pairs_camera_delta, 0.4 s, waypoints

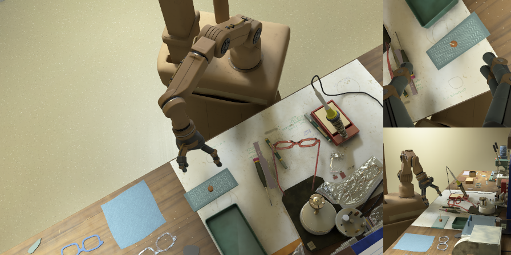R 27 106 1219, 34 73 59, -92 12 37, 88, tips 0 -52 122, 10 51 123, -10 51 123. Camera 2182, -13 -41 -90

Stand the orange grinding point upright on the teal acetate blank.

position x=-2 y=-5 z=-6 rotation rx=+0.1 ry=+0.1 rz=-0.1 grip=+18 thumb thumb_x=+0 thumb_y=-11 thumb_z=+0 index index_x=+0 index_y=+12 index_z=+0 middle middle_x=+0 middle_y=+12 middle_z=+0
